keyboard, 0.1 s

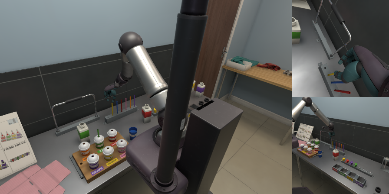R -211 628 980, 0 100 0, -97 0 25, 12, tips 15 28 125, 15 66 125, 6 44 74, -10 40 66, -22 39 59. Base. Camera 828, 3 52 86, 100 -5 0

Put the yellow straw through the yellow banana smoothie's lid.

> d1 f6 w4 x1
